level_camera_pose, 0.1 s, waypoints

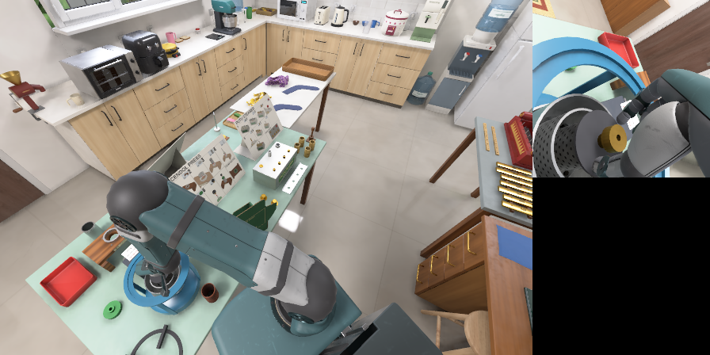R -406 841 268, -1 98 22, -100 -2 3, 29, tips 15 16 125, 15 77 125, 6 44 74. Base. Camera 1063, 0 76 66, 100 0 0
R398710317499598522400498503029t500500500i500500500m500500500 B500500500

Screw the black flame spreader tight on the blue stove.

R399710317499597524400500499029t500500499
